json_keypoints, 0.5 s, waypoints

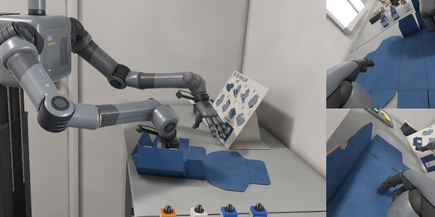R 558 -36 18, 1 0 -100, 10 100 0, 57, tips 17 -4 123, 28 96 125, 6 44 75, -13 40 67. L 683 187 70, 6 -7 -100, -61 79 -9, 96, tips 18 35 107, 33 -137 102, 6 -146 107, -22 -141 100. Base. Camera 763 -1369 600, -16 95 -27, 98 18 5
{"right": {"points": [557.2, -36.1, 138.2, 554.5, -74.6, 18.2, 562.2, 2.3, 18.2], "thumb": [16.8, -3.8, 123.3], "index": [28.1, 96.0, 125.2], "middle": [5.6, 44.0, 74.9], "ring": [-13.1, 40.3, 66.8]}, "left": {"points": [676.4, 194.7, 189.8, 647.8, 232.6, 65.3, 718.4, 141.1, 75.3], "thumb": [17.8, 35.4, 107.3], "index": [32.7, -137.4, 102.0], "middle": [5.6, -146.2, 107.4], "ring": [-21.5, -141.4, 100.1]}, "base": [0.0, 0.0, 0.000]}

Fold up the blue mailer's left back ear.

{"right": {"points": [554.1, -35.5, 140.3, 551.4, -74.1, 20.3, 559.1, 2.9, 20.3], "thumb": [16.9, -3.8, 123.4], "index": [28.0, 96.4, 124.5], "middle": [5.6, 44.1, 75.0], "ring": [-13.2, 40.3, 66.9]}, "left": {"points": [676.6, 194.7, 189.8, 648.0, 232.6, 65.2, 718.5, 141.1, 75.2], "thumb": [17.4, 35.2, 107.6], "index": [32.8, -136.6, 102.0], "middle": [5.6, -146.2, 107.5], "ring": [-21.6, -142.1, 100.0]}, "base": [-0.1, 0.0, -0.001]}
